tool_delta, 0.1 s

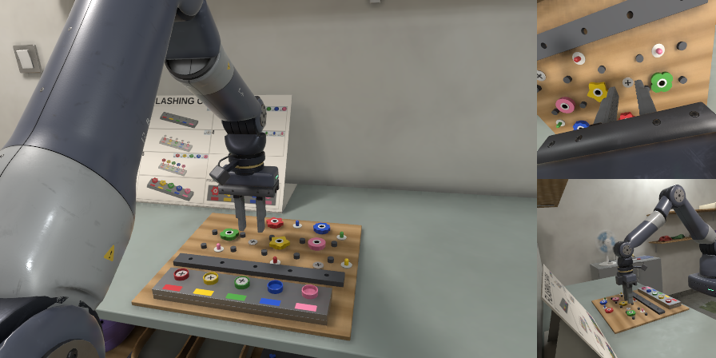R -51 362 688, 0 100 0, -97 0 26, 29. Base. Camera 417, -2 36 93, 100 5 0

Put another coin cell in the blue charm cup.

R496501506500499500500 B500500500
